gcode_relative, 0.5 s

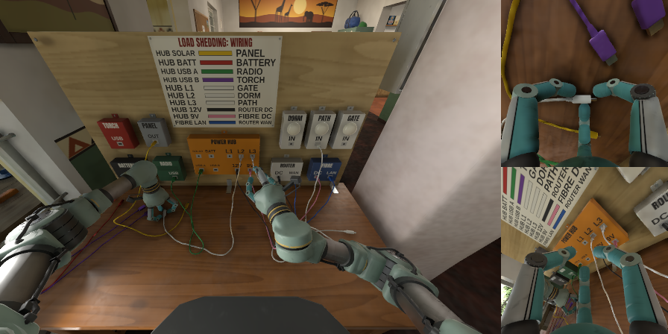R 544 -21 259, 95 31 0, 6 -16 -99, 32, tips 0 -24 147, 21 12 147, -21 12 147. L 592 388 0, 0 -1 -100, 70 72 0, 29, tips 0 23 132, 20 -11 132, -19 -11 132. Base. Head 0 36. Camera 114 1 608, 81 0 -59, 0 -100 0

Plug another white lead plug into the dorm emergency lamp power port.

T1 G91 G1 X0.0 Y0.0 Z0.0 A0.0 B0.0 C0.0 S32.6
T2 G91 G1 X0.0 Y0.0 Z-0.3 A0.0 B0.0 C0.0 S20.4
T2 M100 (thumb) 0.0 -4.8 0.8
T2 M100 (index) -3.8 1.5 0.7
T2 M100 (middle) 3.2 2.1 0.9
